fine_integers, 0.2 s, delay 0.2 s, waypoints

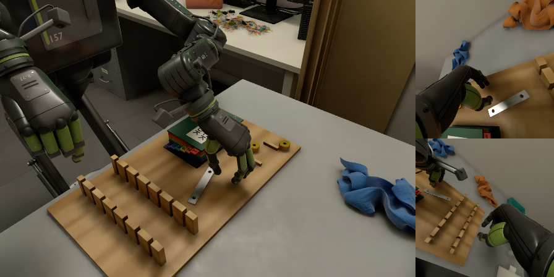R 455 -232 979, 0 0 -100, 100 0 0, 7, tips 15 31 125, 16 62 125, 7 44 74, -10 40 66, -22 38 60. L 595 2 841, 1 -1 -100, -96 -28 0, 26, tips 15 -26 124, 23 -67 125, 6 -68 125, -10 -40 66, -22 -39 60. Base. Camera 870 -370 1314, -51 58 -64, 75 66 -1
45491,-23186,97857,-22211,-22191,-2,682,1546,3141,12468,1564,6239,12541,666,4406,7366,-1000,4049,6568,-2169,3847,5958,59544,152,84078,25137,-18822,115,2635,1480,-2617,12417,2345,-6743,12521,635,-6760,12501,-998,-3995,6620,-2158,-3920,5967,0,0,0

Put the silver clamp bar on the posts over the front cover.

45573,-23143,97874,-22212,-22191,-3,675,1539,3059,12466,1582,6275,12598,664,4410,7379,-1002,4050,6556,-2127,3861,5884,57713,-1704,83878,25137,-18820,112,2643,1453,-2674,12457,2344,-6763,12525,631,-6752,12537,-1005,-4037,6604,-2130,-3919,5868,32,9,-8
